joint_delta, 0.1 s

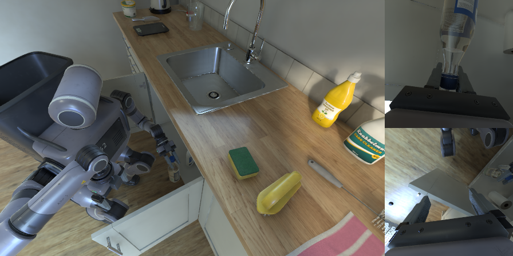R joints 132 45 -93 113 128 -103 72, 320 -189 810, 0 -1 -100, 0 100 -1, 94. L joints -3 23 -21 138 22 -65 2, 403 115 556, 70 -49 -52, 58 82 2, 33. Torso joints 16. Camera 644 -352 1445, -20 63 -75, 94 33 2

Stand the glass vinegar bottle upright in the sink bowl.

R500501500501500500500500 L520485436526505468489467
